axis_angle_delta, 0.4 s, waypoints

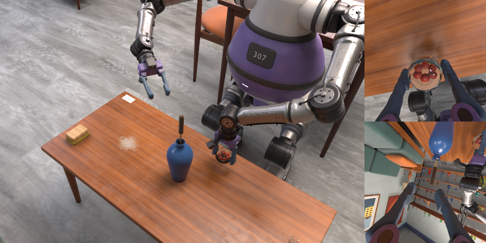R 554 -186 325, 47 81 -35, -87 50 0, 45. L 440 51 59, -1 0 -100, 0 -100 0, 69. Camera 1260 447 1080, -58 -43 -69, -62 79 3

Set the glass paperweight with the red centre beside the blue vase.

right position: 0.0 0.0 0.0; rotation: 0.80 -0.41 0.44 0.1
left position: 0.7 -8.2 -0.8; rotation: -0.50 -0.85 0.13 0.4; gripper: 5.0
